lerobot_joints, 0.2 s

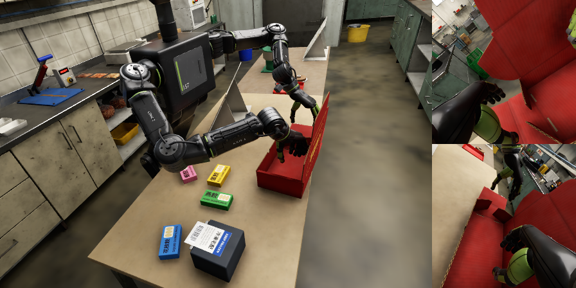R joints 60 26 -65 86 78 -64 -27, 506 -15 893, 1 0 -100, 23 97 1, 41, tips 15 18 124, 21 74 125, 4 74 125, -12 76 122, -28 78 109. L joints 86 60 -108 120 39 -60 86, 472 229 892, 0 -7 -100, -99 -10 0, 74, tips 15 -2 124, 21 -92 125, 4 -91 125, -12 -92 122, -28 -93 108. Torso joints 438. Base. Camera 782 -686 1455, -55 62 -56, 80 59 -14
{"right_j1.pos": 60.0, "right_j2.pos": 25.6, "right_j3.pos": -64.6, "right_j4.pos": 85.7, "right_j5.pos": 78.0, "right_j6.pos": -64.1, "right_j7.pos": -27.4, "right_grip.pos": 43, "right_thumb_x.pos": 15.5, "right_thumb_y.pos": 18.1, "right_thumb_z.pos": 124.3, "right_index_x.pos": 21.4, "right_index_y.pos": 74.4, "right_index_z.pos": 124.9, "right_middle_x.pos": 3.8, "right_middle_y.pos": 74.4, "right_middle_z.pos": 124.8, "right_ring_x.pos": -12.5, "right_ring_y.pos": 75.8, "right_ring_z.pos": 121.8, "right_little_x.pos": -27.7, "right_little_y.pos": 78.0, "right_little_z.pos": 109.4, "left_j1.pos": 86.1, "left_j2.pos": 59.5, "left_j3.pos": -107.8, "left_j4.pos": 119.6, "left_j5.pos": 39.0, "left_j6.pos": -60.1, "left_j7.pos": 85.6, "left_grip.pos": 77, "left_thumb_x.pos": 14.6, "left_thumb_y.pos": -2.4, "left_thumb_z.pos": 124.3, "left_index_x.pos": 20.7, "left_index_y.pos": -91.8, "left_index_z.pos": 125.3, "left_middle_x.pos": 4.0, "left_middle_y.pos": -91.2, "left_middle_z.pos": 125.2, "left_ring_x.pos": -12.4, "left_ring_y.pos": -91.6, "left_ring_z.pos": 121.8, "left_little_x.pos": -27.8, "left_little_y.pos": -93.1, "left_little_z.pos": 107.8, "t1.pos": 437.9, "forward.pos": 0.0, "left.pos": 0.0, "turn_left.pos": 0.0}

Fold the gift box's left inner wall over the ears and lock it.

{"right_j1.pos": 60.0, "right_j2.pos": 25.7, "right_j3.pos": -64.6, "right_j4.pos": 85.7, "right_j5.pos": 78.0, "right_j6.pos": -64.1, "right_j7.pos": -27.4, "right_grip.pos": 43, "right_thumb_x.pos": 15.6, "right_thumb_y.pos": 17.5, "right_thumb_z.pos": 124.4, "right_index_x.pos": 21.4, "right_index_y.pos": 74.5, "right_index_z.pos": 124.9, "right_middle_x.pos": 3.9, "right_middle_y.pos": 73.9, "right_middle_z.pos": 124.8, "right_ring_x.pos": -12.4, "right_ring_y.pos": 75.8, "right_ring_z.pos": 121.7, "right_little_x.pos": -27.4, "right_little_y.pos": 78.1, "right_little_z.pos": 109.5, "left_j1.pos": 86.1, "left_j2.pos": 59.5, "left_j3.pos": -107.8, "left_j4.pos": 119.6, "left_j5.pos": 39.0, "left_j6.pos": -60.1, "left_j7.pos": 85.6, "left_grip.pos": 99, "left_thumb_x.pos": 14.6, "left_thumb_y.pos": 10.6, "left_thumb_z.pos": 123.3, "left_index_x.pos": 20.7, "left_index_y.pos": -101.9, "left_index_z.pos": 125.3, "left_middle_x.pos": 4.0, "left_middle_y.pos": -103.2, "left_middle_z.pos": 125.2, "left_ring_x.pos": -12.4, "left_ring_y.pos": -101.6, "left_ring_z.pos": 121.8, "left_little_x.pos": -27.8, "left_little_y.pos": -99.1, "left_little_z.pos": 104.8, "t1.pos": 437.9, "forward.pos": 0.1, "left.pos": 0.0, "turn_left.pos": 0.0}
